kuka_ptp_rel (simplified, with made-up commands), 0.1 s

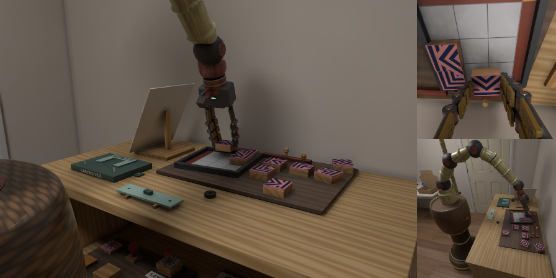R joints -13 35 28 74 2 22 -4, 769 182 72, 33 9 -94, -27 96 0, 49. Torso joints 281. Base. Camera 14 -480 319, 70 68 -24, 69 -72 -1

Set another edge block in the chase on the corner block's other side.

PTP_REL {A1 -0.11, A2 0.22, A3 0.07, A4 -0.09, A5 -0.08, A6 -0.19, A7 0.17}
GRIP(43.3)
